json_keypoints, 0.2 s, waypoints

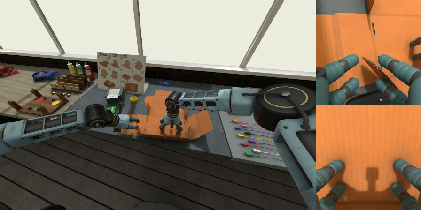R 489 -28 17, 0 0 -100, 0 -100 0, 66, tips 19 -40 131, 19 42 131, -19 41 131, -19 -42 131. L 462 174 71, 46 -38 -80, -19 -93 33, 25, tips 19 21 131, 19 -21 131, -19 -21 131, -19 19 131. Base. Head 6 43. Camera 131 10 538, 73 7 -68, 10 -99 0
{"right": {"points": [488.9, -27.6, 136.7, 489.4, 15.4, 16.7, 489.2, -70.7, 16.7], "thumb": [18.5, -40.5, 130.9], "index": [18.6, 41.8, 130.9], "middle": [-18.6, 40.7, 130.7], "ring": [-18.6, -41.7, 130.8]}, "left": {"points": [407.0, 219.7, 167.2, 458.0, 153.5, 78.3, 466.6, 195.0, 63.6], "thumb": [18.8, 20.6, 131.3], "index": [18.6, -20.5, 131.5], "middle": [-18.6, -20.9, 130.8], "ring": [-18.6, 18.7, 130.5]}, "base": [0.0, 0.0, 0.000], "head": [0.100, 0.749]}

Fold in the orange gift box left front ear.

{"right": {"points": [489.7, -29.0, 124.6, 488.6, 6.7, 4.6, 488.4, -64.4, 4.6], "thumb": [18.5, -38.9, 130.9], "index": [18.6, 37.3, 131.0], "middle": [-18.6, 38.2, 130.7], "ring": [-18.6, -39.7, 130.8]}, "left": {"points": [415.8, 189.6, 172.9, 467.0, 123.3, 84.1, 475.6, 164.9, 69.4], "thumb": [18.8, 20.5, 130.6], "middle": [-18.6, -20.1, 131.3], "ring": [-18.6, 21.0, 130.8]}, "base": [0.0, 0.1, 0.000]}
